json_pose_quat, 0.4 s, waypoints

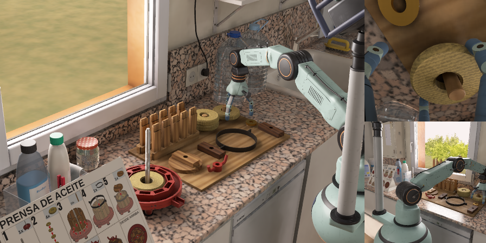R 632 -242 47, 0 0 -100, 83 56 0, 128, tips 0 -69 150, 65 34 148, -65 34 148. Base. Camera -508 1570 1060, 55 -70 -45, -77 -64 4
{"arm": {"position": [0.632, -0.242, 0.047], "rotation": [0.001, -0.468, -0.884, 0.000], "gripper": 0.128, "thumb": [0.000, -0.069, 0.150], "index": [0.065, 0.034, 0.148], "middle": [-0.065, 0.034, 0.148]}, "base": [0.000, 0.000, 0.000]}

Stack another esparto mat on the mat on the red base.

{"arm": {"position": [0.632, -0.242, 0.075], "rotation": [-0.001, -0.468, -0.884, 0.000], "gripper": 0.113, "index": [0.054, 0.031, 0.150], "middle": [-0.054, 0.031, 0.150]}, "base": [-0.001, 0.000, 0.000]}
